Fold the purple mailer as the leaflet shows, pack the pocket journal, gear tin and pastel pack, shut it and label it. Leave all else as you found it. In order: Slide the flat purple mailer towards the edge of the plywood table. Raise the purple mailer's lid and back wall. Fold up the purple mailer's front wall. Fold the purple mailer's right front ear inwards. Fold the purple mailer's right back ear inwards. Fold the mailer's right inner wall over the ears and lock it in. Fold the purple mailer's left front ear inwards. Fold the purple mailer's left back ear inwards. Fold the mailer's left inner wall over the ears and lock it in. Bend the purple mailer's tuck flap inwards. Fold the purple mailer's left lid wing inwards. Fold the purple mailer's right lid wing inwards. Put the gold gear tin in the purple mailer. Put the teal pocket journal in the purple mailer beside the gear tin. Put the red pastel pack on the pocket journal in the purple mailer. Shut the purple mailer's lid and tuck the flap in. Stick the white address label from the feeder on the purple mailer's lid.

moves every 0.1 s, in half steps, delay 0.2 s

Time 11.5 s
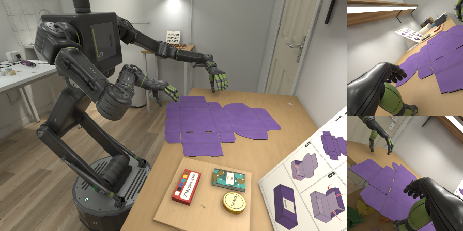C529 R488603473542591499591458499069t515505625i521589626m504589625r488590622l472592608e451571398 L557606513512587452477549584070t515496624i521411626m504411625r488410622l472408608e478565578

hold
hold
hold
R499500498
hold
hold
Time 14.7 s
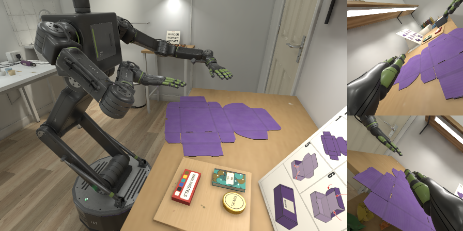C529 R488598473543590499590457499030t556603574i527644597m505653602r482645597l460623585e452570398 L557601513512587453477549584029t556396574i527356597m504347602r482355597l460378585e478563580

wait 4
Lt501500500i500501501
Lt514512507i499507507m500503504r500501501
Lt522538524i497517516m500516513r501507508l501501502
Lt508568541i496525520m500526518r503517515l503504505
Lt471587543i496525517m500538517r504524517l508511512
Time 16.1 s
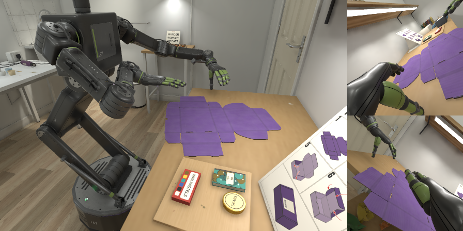C529 R488598473543590499590457499030t556604574i527644597m505653602r482645597l460623585e452570398 L557601513512587453477549584096t521508624i521393623m504391625r487389620l471395602e478563580

Rt501500500i500499501 Lr500501501l501501501
Rt514488507i498494508m500497504r500499501 Ll501500500
Rt522462525i497486515m499485513r501492508l501498503
Rt509432541i495471523m499472518r503485514l505493509
Rt470413543i496470519m499468516r504471520l509485515
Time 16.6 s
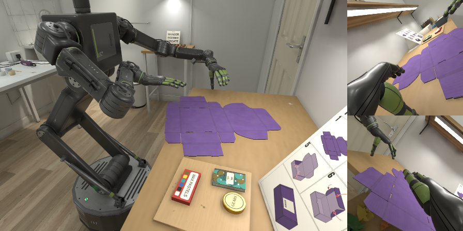C529 R488598473543590499590457499036t569591582i525637604m504648607r482643600l460622585e452570398 L557601513512587453477549584096t515512623i521394624m504394625r487393622l472397603e478563580

Rt441419526m500470510r504477514l509486513
Rt453450509i499490505m500480505r502485508l506492507
Rt470476498r501489504l503495504
Rt490491498l502497502
Rt494496498
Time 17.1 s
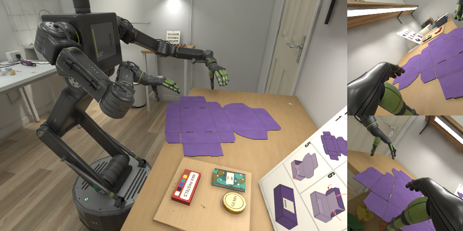C529 R488598473543590499590457499096t521491624i521607624m504607625r487612620l471607601e452570398 L557601513512587453477549584096t515512623i521394624m504394625r487393622l473398603e478563580

Rt498498499
R502498495501500502500t499503501i500495501m500496500r500495500l500497502 L497496497502498499500t500496501i500504501m500504500r500505500l500501500
R526498463495500509500l500497502e499472466 L487496490512482503500
R552498424490502517500t500508501i500492501m500496500r500496500e492450436 L478496483524462510500t500492501i500508501m500505500l500503502
R557496415489502520500m500495500r500495500l500497502e487448434 L474492480524458511500m500506501r500504500l499501501
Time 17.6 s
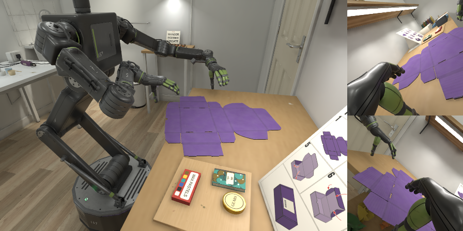C529 R490598470540592497592460500096t515490624i521602625m504603625r487603622l472603603e452568395 L557601513514589457471545585096t515510624i521397625m504397625r487397622l473401605e477561582

R549498425490502517500t500504501i500498501m500498500l500496502e487458449 L477492482521464509500t500492502i500504501m500502501r500504500
R545498433491502515500t500511502i500494501m500495501r500492500l500493503e489460459 L480494484518466507500t499495500i500504500m500505500l500504502
R548498434491500515500t500505500i500496500m500495500r500495500l500498501 L481494486519466509500t500496500i500504500r500504500
R549498431489500515500t500501499i500498499m500495500r500496500l500499500 L482494484519464509500t500499499m500504499r500504500
R552498424490502517500t500500499i500499499m500496500r500495500l501495502 L481494482523462508500t500497500i500504500m500505500r500504500l500504502
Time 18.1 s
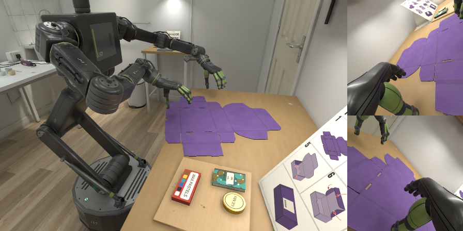C529 R503598451526596489597474502081t515501626i521594626m504598626r487596622l472596606e449557382 L551601510516597480442526577081t515500625i521405626m504403625r488402622l472404607e476551590

R557498415488502518500t500502500i500496500m500495500r500495500 L481494480526456511500t500496500i500504500m500505500r500504500
R564498406487502521500t500504500i500499500m500498500r500496500l500493503e502458484 L481494480529452512500t500495500i500504500m500511500r500511500l500504501
R568498404485502521500t500510501i500495501m500497500r500497500l500497501e508460492 L481494480528450510500t500496500i500504500m500505500r500505500l500505501
R568498404485502521500t500506500i500492500m500492500r500495500l500494501e514466503 L479494481529450512500t500490500i500510500m500510500r500511500l500506501
R565498407487502521500t500509500i500489500m500488500r500495500l500496500 L480494483529450512500t500492500i500504500m500501500r500504500l500504500
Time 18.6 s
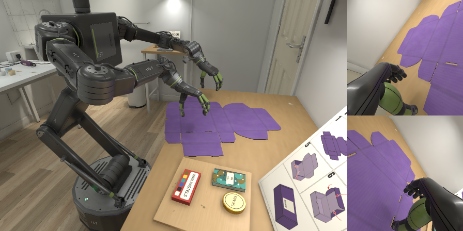C529 R521599425505597476600496503071t515505625i521591626m504591625r488589622l472590609e448545375 L546600505507599512412501548067t515495624i521412625m504414625r488413622l473411609e485551579

R565500407487502521500t500506499i500491499m500488500r500488500l500493499 L481498482531452513500t500499500m500502500r500502500
R566502409485500521500t500508500m500495500r500494500 L484502483531452513500t500497500i500505500m500505500r500505500l500504500
R554514423488500518500t500502500i500495500m500495500r500495500l499496498 L486514487526458511500t500497500i500505500m500505500l500505500
R530532453493500509500t500503500i500496500m500496500r500497500 L485532491514476507500m500505500l500505500
R510548478t500501499i500499500m500499499l500498500 L487548495t500496500i500505500m500505500r500504500l500504500
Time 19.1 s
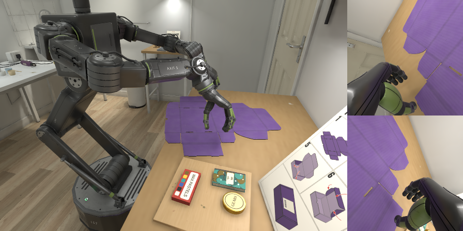C529 R538601401485592465599516501047t515516625i521578625m504578626r488578622l473579609e455540382 L541601502486592536401484503051t515487625i521421626m504421625r488421622l473419609e495552557

R500554496497500499500t500511498i500495499m500497499 L490554498t500496500
R487546501497502499500t500502500i500499500m500499500r500499500 L494546500500502500500t500496500
R467524503499508498500t500508499i500495500m500497500e488508488 L493524499500508500500t500490498i500505499m500503499
R447506503499512498500t499497501i500501501m500500501 L488504498500512500500t500498500i501500500m499500500
R439500504500514500500 L487500499500514500500i501499500m500499500
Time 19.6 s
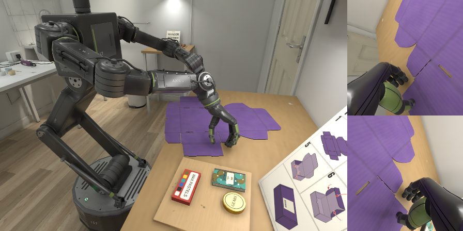C529 R537613398483591463598518498037t515522624i521573625m504574625r488575622l473577609e454545383 L539612501484591538402483502039t515480624i520426625m504426625r488425622l473422609e493558554

R439500504500514500500i500502500m500501500 L487498499500514500500
R441502503501514502500t500498500 L486500497500514500500i500499500
R441502503501514502500 L488500498500514500500t500501500e500494511
R439502504501514502500 L488500498500514500500
R436504503499514503500e479500481 L488500498500514500500
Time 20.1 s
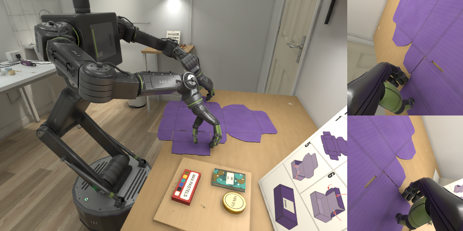C529 R521613399479592466598517486040t515519625i521575625m504574625r488575622l473577609e447546375 L536612500490591540403483514040t515480625i521425625m504425625r488425622l473422609e492557558

R438504502499514503500 L487500499501514502500i501500500
R451488503501512502500 L492486501501512502500
R481452501i501499500 L506450500
R508418503 L522418500497502499500i500501500
R515404511 L527412502497504499500
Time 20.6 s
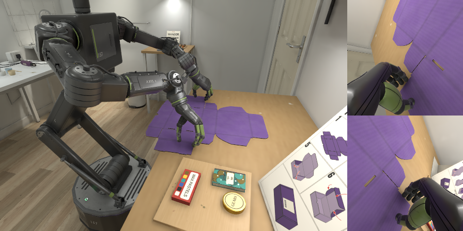C529 R509608400476592468596517476040t515519624i521575625m504574625r488575622l473577609e442544370 L535608500494591541405482525041t515481624i521425625m504425625r488425622l473422609e493555560

R503416533502498495500t500497500i500503500m500503500r500503500l500503500e515464505 L529432507488516497500t500504500i500497500m500496500r500496500l500497500
R477460575508492479500e498490496 L528470514469540494500
R456496607515486468500t500494500i499506500m500506500r500505500l500506500 L525504522456560488500t500507500i500493500m500494500r500493500l500494500
R448516618515484468500m500504500r500504500 L524522527451564488500l500495500e437504607
R454518611514486470500t500494500i500506500m500506500r500506500l500504500 L527526528453562487500t500507500i500493500m500493500r500493500l500493500
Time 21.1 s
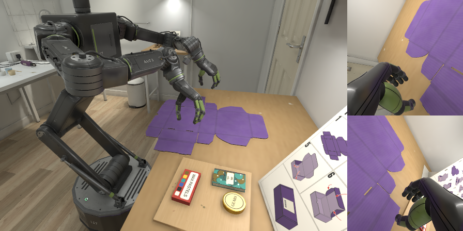C529 R507594414490596473598505482047t515516624i521578625m504578625r488578622l473580609e442540369 L543596501507597521415495552049t515485624i521421625m504421625r488420622l472419609e488550574

R465516582512490477500r500504500l500504500 L525520522463546490500m500495500l500496500
R475512558509492485500 L520516516473534492500l500497500
R478510551507494486500l500501500 L517514510475530493500
R475510550507494486500t500498500i500502500m500501500r500502500l500501500e510524519 L515516511477528492500t500502500i499498500m500498500r500498500l500499500
R474510552507494486500t500497500i500503500m500503500r500503500l500502500e511524521 L517514515477530492500t500504500i499496500m500496500r500496500l500497499
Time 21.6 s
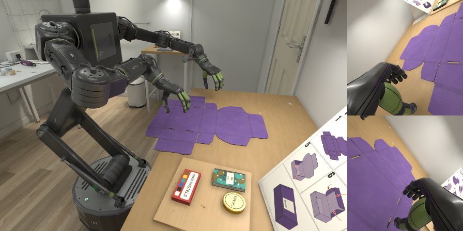C529 R499597436511598482599487490058t515510624i521584625m504584625r488584622l472586609e444548373 L549601505517598486443521579062t515492625i522415625m504414625r488414622l472411609e479550587

R476510556508492483500e513528525 L516514513477532492500e492560475
R474510557508492483500l500501500 L518514512475532493500i500498500e495574458
R474510557506492484500r500501500l500501500 L518516512475534493500e505564446
R468514572509490481500t500496500i500503500m500503500r500503500l500503499 L511510506482526493500
R458522596512488473500
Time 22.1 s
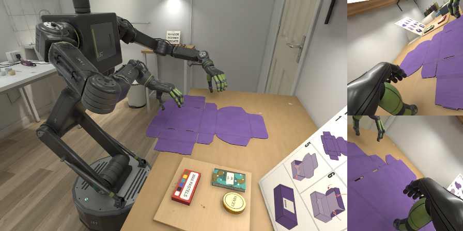C529 R493600453528595491596471496064t515508624i521586625m504587625r488587622l472589609e448558382 L556605509514589457472545585069t515495625i521411625m504411625r488410622l472408608e477564580

R462516584511490476500e512550560 L498496501499502498500
R480504539 L498496501500500500500
hold
hold
hold
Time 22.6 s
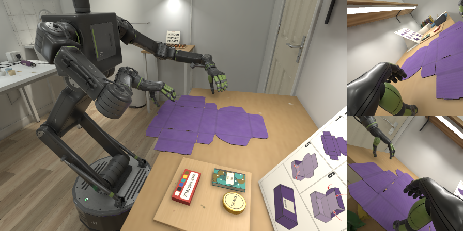C529 R487603469542591500591458499070t515504624i521589625m504589625r487589622l473589609e451568393 L556606509513587453477549584070t515496625i521411625m504411625r488410622l472408608e478566577

hold
L496496500t501500500i500499500
Lt519490501i501489498m500495501r500499500
Lt546465493i503470491m500478500r499489499l499497499
Lt554441476i505458481m500456492r498472494l496491496
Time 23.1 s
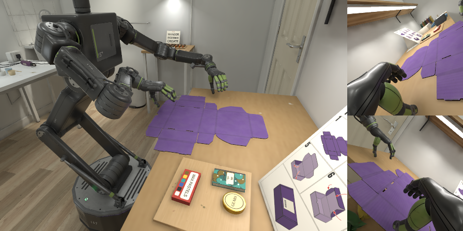C529 R487603469542591500591458499070t514504624i521589625m504589625r487589622l473589609e450567393 L556606509513587453477549584070t516495625i521410625m504410625r488410622l472408608e478566577

Lt533426458i504464479m500449481r496455482l492479487
Lt496431455i503480486m500462478r496460478l490475482
Lt483456470i501491492m500481485r497476483l492478481
Lt488483487i501493493m500492493r499490491
Lt492495499m500497497
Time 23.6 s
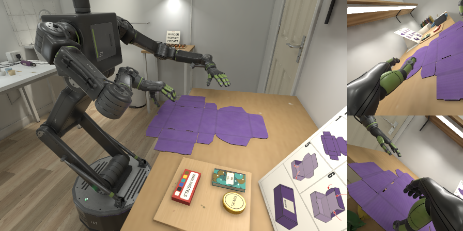C529 R487603469542591500591458499070t514504624i521589625m504589625r487589622l473589609e450567393 L556606509513587453477549584030t564401576i526362603m504350605r483359601l462383592e478566577

Rt501500500i500501500
Rt519510501i500511498m500505501r500502500
Rt546535493i502523494m500522500r499513499l499505498 Lt498499500
Rt555560476i504544479m500545491r497532493l494516493
Rt534574459i505543474m500551481r496539487l491523487
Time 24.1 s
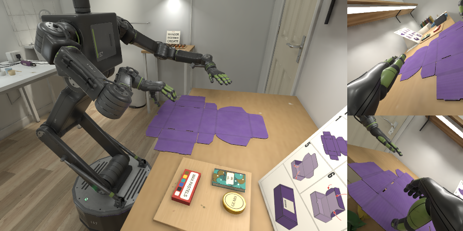C529 R487603469542591500591458499069t536515625i522600623m504597626r487593622l473590609e450567393 L556606509513587453477549584029t556396575i527357597m504347602r483355598l461380589e478566577

Rt495569456i503525483m501538479r497534483l490526481 Lt501500500
Rt482543471i502509491m501517488r498523483l492522480
Rt488517488i501503496m500508492r499512490l495512487 Lt501500500
Rt493505497r499507493 Lt499500500
R501508497501500497500t496502500i500502498l500501498 L502508499
